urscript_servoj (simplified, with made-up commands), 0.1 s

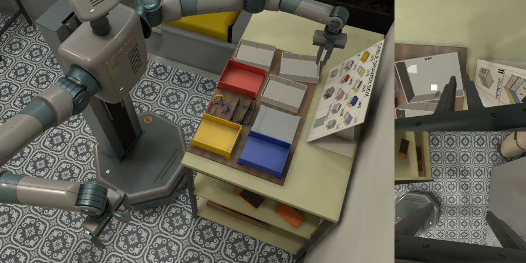R joints -7 114 9 114 113 -82 26, 442 -509 261, 0 0 -100, 0 -100 0, 128. L joints 86 46 -85 41 -93 89 105, 727 584 90, -1 -1 -100, 94 34 -1, 20. Torso joints 667. Base. Camera 881 -627 1439, -29 40 -87, 85 52 -4
right: servoj([-0.1190, 1.9890, 0.1618, 1.9914, 1.9643, -1.4300, 0.4520])
right: rq_move(0)
left: servoj([1.4945, 0.7972, -1.4849, 0.7083, -1.6226, 1.5540, 1.8306])
left: rq_move(215)
set_torso([0.667])
set_base([0.000, 0.000, 0.0000])

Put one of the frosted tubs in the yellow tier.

left: servoj([1.4947, 0.7970, -1.4884, 0.7083, -1.6307, 1.5465, 1.8377])
set_base([0.000, 0.000, -0.0005])
